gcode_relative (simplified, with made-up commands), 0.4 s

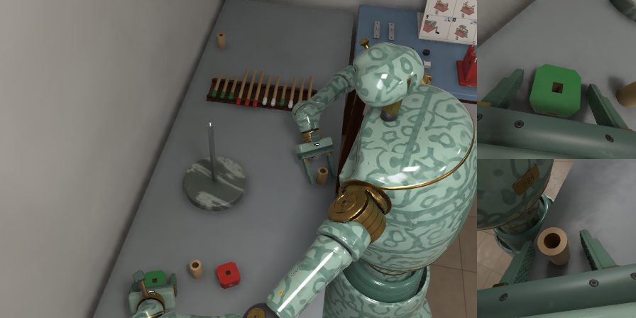R 271 -65 26, -56 55 -62, 71 71 0, 66. L 558 472 19, 45 -65 -61, -82 -57 0, 91. Base. Camera 88 863 1232, 29 -56 -77, -89 -45 -1

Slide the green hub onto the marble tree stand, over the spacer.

T1 G91 G1 X0.3 Y0.5 Z-0.9 A0.0 B0.0 C0.0 S25.7
T2 G91 G1 X1.0 Y-0.4 Z-0.3 A0.0 B0.0 C0.0 S50.7
